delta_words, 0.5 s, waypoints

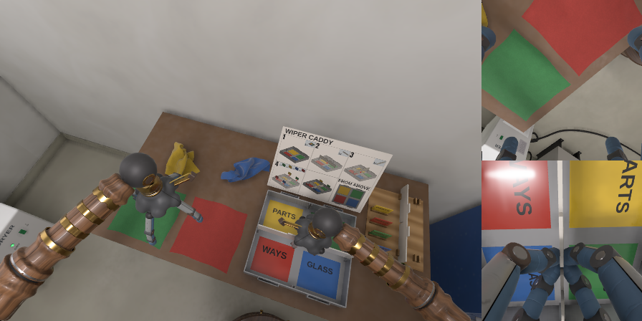R 244 993 196, 0 100 2, 90 -1 44, 3, tips 0 -12 177, 11 0 178, 1 11 178, -11 -1 177. L -236 813 261, -1 100 0, 95 0 -31, 195, tips 0 110 179, 110 0 179, 0 -110 179, -110 0 179. Base. Camera 1090, 0 88 48, 100 0 0

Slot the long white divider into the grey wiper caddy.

R down 4 tipaway 0 close 3t505528479i461483465m492463470r530515477 L right 0 B500500500
